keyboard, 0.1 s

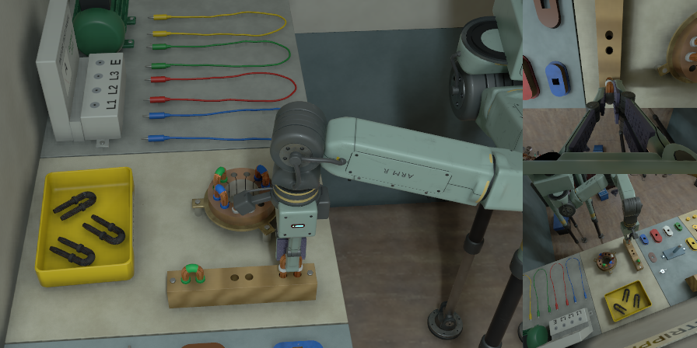R 54 889 702, 0 100 0, -7 0 100, 11. Base. Camera 977, 1 71 70, 100 -1 0

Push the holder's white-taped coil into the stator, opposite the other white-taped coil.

> a1 r16 x11
